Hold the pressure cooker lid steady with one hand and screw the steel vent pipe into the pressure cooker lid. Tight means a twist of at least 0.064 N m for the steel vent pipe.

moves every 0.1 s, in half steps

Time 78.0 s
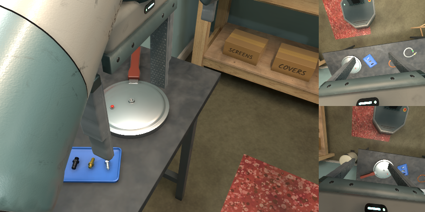C547 R534579403500600500453500411128e600543447 L494575319500600499453499412128e482543244

R503502500500500500460 L503500500500500500460
R496506496497500503460 L498510504500488500460e500492492
R489512494491500505460e504502502 L495524515500472500460e502478487
R476526492482500510460e512504505 L488552535500440500460e506454489
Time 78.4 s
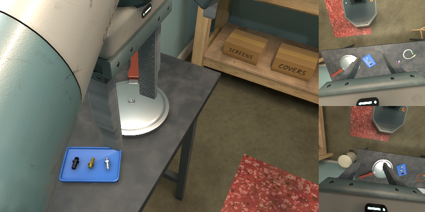C547 R532580401499600498453498412073e600543446 L493577320500600499460500408073e482542244

R461538484472500514460e515520508 L476582548500408500460e510436493
R446548473465500518462e512540508 L466604558500382500468e507458510
R438552467462500521500 L457618560501366501500e501492526
R431554462459500523500 L453624561501358501500e496526538
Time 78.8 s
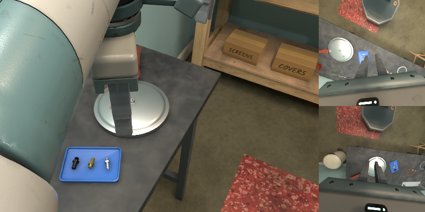C547 R526586398492598483454481413020e602548448 L489590328500600499511499401026e483535246

R430554461459500523500 L453628561501354501500e495546545
R430554461459500523500e499592499 L454628563501354501500
R431554462459502523500e500592497 L455628564501354501500e496574555
R433554464458502525500 L457628563501358501500
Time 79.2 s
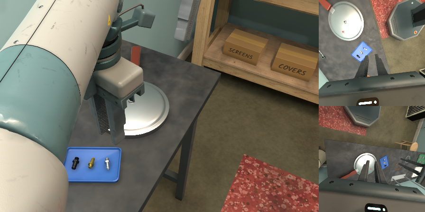C547 R513595391479589460459455421020e602560448 L480611338501600499583499445026e482542254

R434552465458502525500 L461630562501364501500
R434550465458500525500 L467628553501382501500
R435548467459500523500 L474628542501406501500
R442544471464500519500 L481614530501434501500
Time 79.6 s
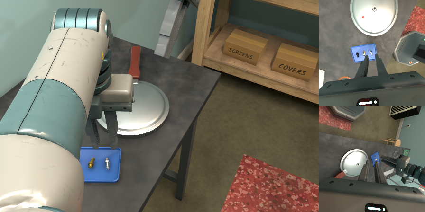C547 R502603386470575441465434434020e603573447 L474631346501600499600499503026e483554262

R454536479471502515500 L489594521501456501500
R471524486481502512500 L495564512
R485514492 L498536507501488501500
hold
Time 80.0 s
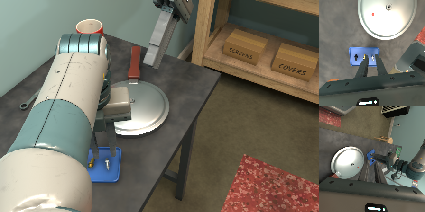C547 R497607383465566434469425441020e602582445 L473641348501600500599499517026e483562265

hold
R503502500499500501500
hold
hold
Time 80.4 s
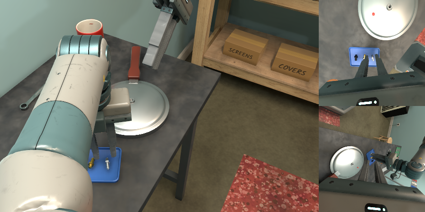C547 R497607383465566433469425442020e602582445 L473641348501600500598499518026e483562265

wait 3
R504500502 L506500500
hold
R506500500
L504500502
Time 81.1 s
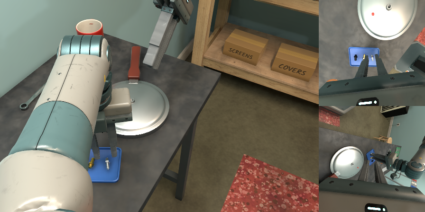C547 R497607383465566433469425442020e602582445 L473641348501600500598499518026e483562265

hold
R503502500
hold
L501502501
L501510501500494500500
L501520501500490500500
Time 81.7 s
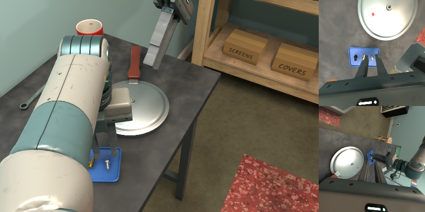C547 R497607383465566433469425442020e603582445 L473642348501600500598499519026e483562265

L501532501499486501500
L499538501499486501500
L499534501
L500526500500494500500
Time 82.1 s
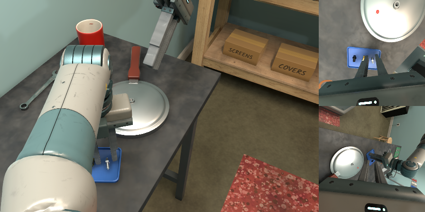C547 R497607383465566433469425442020e603582445 L473647349500600499597500525026e484565266

hold
hold
hold
L504502502501500501474
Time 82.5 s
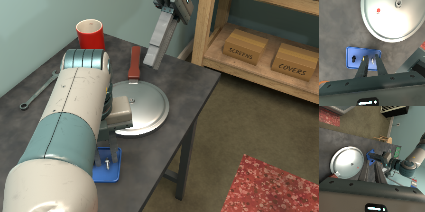C547 R497607383465566433469425442020e603582445 L473648348501600500597500526026e484566266

hold
hold
hold
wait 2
R501502499 L501488501
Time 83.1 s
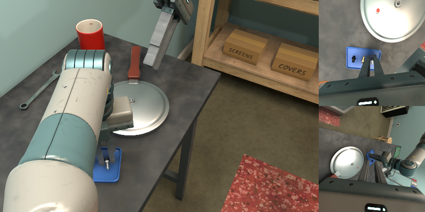C547 R497607383465566433469425442020e603582445 L473648349500600500597500526013e484566266

R500506497 L501474501500498500500
R499510493 L503454503503490497500
R496512490 L508442506506476495500
R495514488 L515444514513448488500
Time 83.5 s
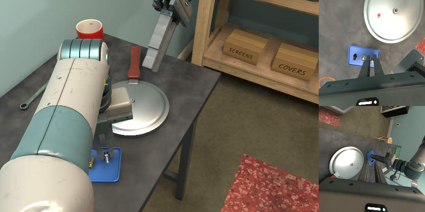C547 R497608382465566433469425442020e602583444 L474641349501600502594498533013e483563265

R494514487 L521454524521418478500
R494516487 L527464530526392469500
R494516484 L529470536528378459500
R494516484 L532472536525372450500e495528440
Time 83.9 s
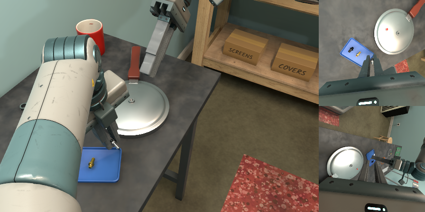C547 R495610380465566433469425442020e601584443 L477636354511597519561478576013e482564258

R494516484 L532474539523370445500
R494516487 L532472539518372436500
R494516487 L533472537515376427500
R494516487 L533470537511380420500
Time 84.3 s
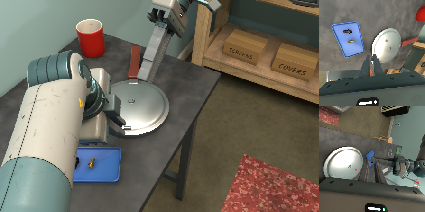C547 R494613377465566433469425442020e599586442 L482631360522588541490460591013e482569250

R495516486 L532472536508384413500
R495516486 L531470537504390408500
R495516486 L529472536502398407500
R495514488 L525474528500418416500
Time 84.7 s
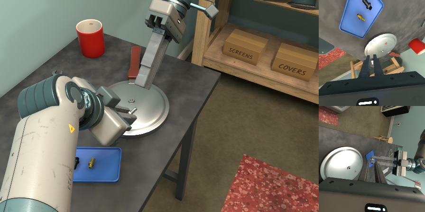C547 R493615375465566433469425442020e598587441 L487627365532574560426480564013e483576243

R496510493 L519480521499438433500
R499506496 L512488513499464457500
hold
hold
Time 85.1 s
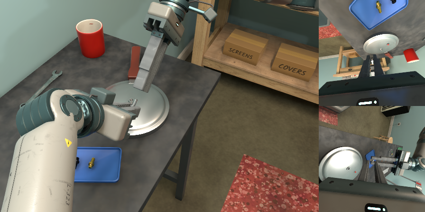C547 R492616374465566433469425442020e597588440 L488625367535566566412499548013e484580240

hold
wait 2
R501504499
R499508493
R496514487
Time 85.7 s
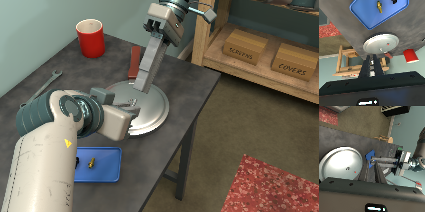C547 R492616374465566433469425442020e597588440 L488625367535566567412500547013e484580240

R491518481
R490520477
R489522475
R491518478
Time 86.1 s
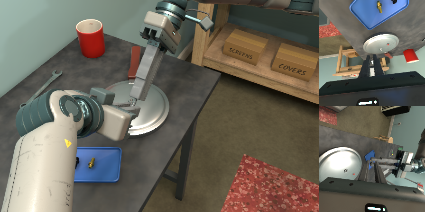C547 R490619370465566433469424442020e595589439 L488625367535566567412500547013e484580240

R494516484
hold
hold
hold
R501502499500500500480
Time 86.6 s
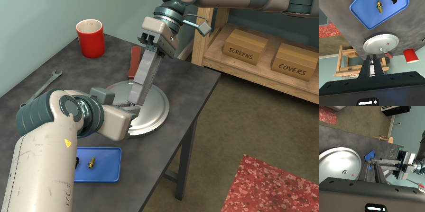C547 R489621368465566433469425442020e594591437 L488625367535566567412500547013e484580240

hold
hold
hold
hold
hold
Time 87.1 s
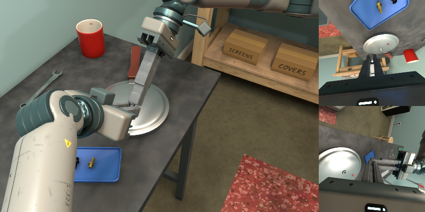C547 R489621368465566433469425442007e594591437 L488625367535566567412500547013e484580240

L503500500500498500513
hold
hold
L503502500500500500500
R504496504 L501500499
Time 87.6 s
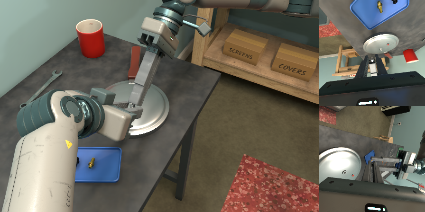C547 R489621368465566433469425442007e593591437 L488625367535565567411500546026e484580240

R507492510 L499496496
R507492523511494501500 L495498497500498500531
R506498537531484502500 L487506504
R500512551555470499500 L481522515503494500500
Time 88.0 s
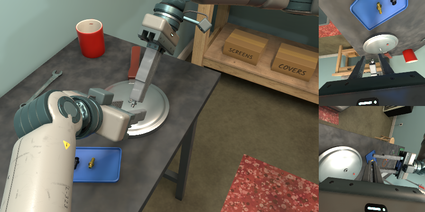C547 R490620371466569436471427438007e593588438 L487624367535565567411500546057e484580239

R492528563580454496500 L474540528504492499500
R486540574595440490500e387390451 L470552538506488497500
R481544581603430483500 L468560545506486497500
R483544580596432478500 L472560541506488497500
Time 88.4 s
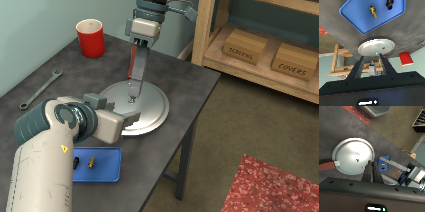C547 R488626381483592465492463407007e579574433 L483631372532563570409500542057e485585243

R486544569579440477500 L478556533504490499500
R492542551558456481500 L486548520
R495538531 L494536511
R501528516517488495500 L500524506
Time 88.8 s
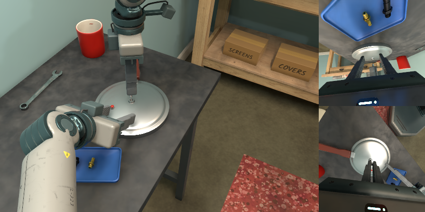C547 R485632389499600497517497401007e566566422 L480639376530562573407500538057e487590247

R503518506
R503510503503498500500
hold
hold
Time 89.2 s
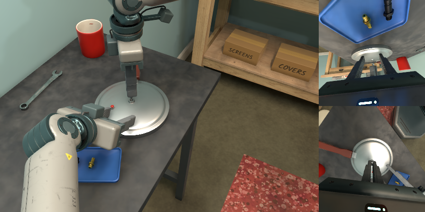C547 R485634390500600500519500402007e565567421 L479640376530562573407500538057e487591247

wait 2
L503504500
L503510500
L503516500
L503518500
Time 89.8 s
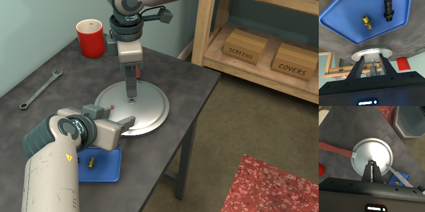C547 R485634390500600500519500402007e565567421 L479641376530561573407500538057e487591247

L503520500
L503522500
hold
hold
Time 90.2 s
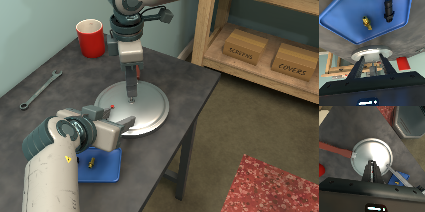C547 R485634390500600500519500402007e565567421 L479641376530560574407500538057e487592247

hold
R501504501 L503524500
R499508501
R499510501
R499512501 L503522500
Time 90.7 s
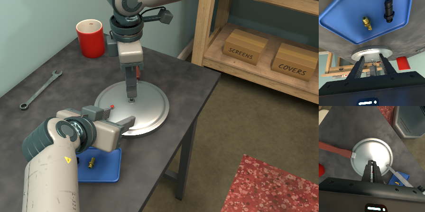C547 R485635390500600500519500402007e565567421 L479641376530560574407500538057e488592247

hold
R501510501
R501508501
R501508501
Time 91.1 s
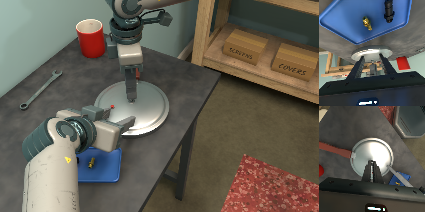C547 R485636390500600500519500402007e565568421 L479641376530560574407500538057e488592247

R501508501
R500508500
R501502501
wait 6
R500504500500520500500
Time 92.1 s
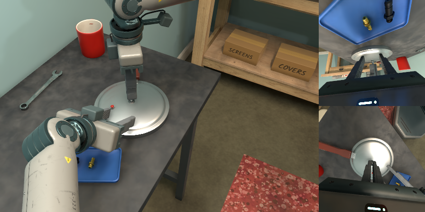C547 R485637390500600500519500402007e565568421 L479641376530560574407500538057e488592247

R500504500500552500500
R500506500500582500500
R501506501500598500500
R500506503500606500500
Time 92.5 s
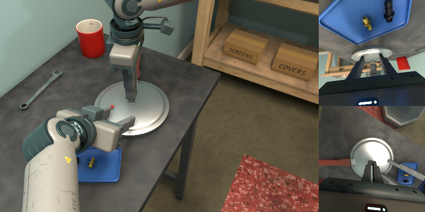C547 R485637390500600500478500403007e565568420 L479641376530560574407500538057e488592247

R500506503500608500500
R500506503500608500500
R500506503500608500500
R500506503500610500500
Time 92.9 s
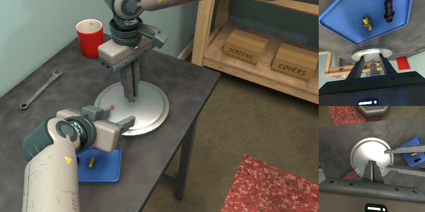C547 R485637390500600500428500431007e565569420 L479641376530560574407500538057e488592247

R500506503500610500500
R501504504500610500500
R501506504500610500500
R501506504501610501500
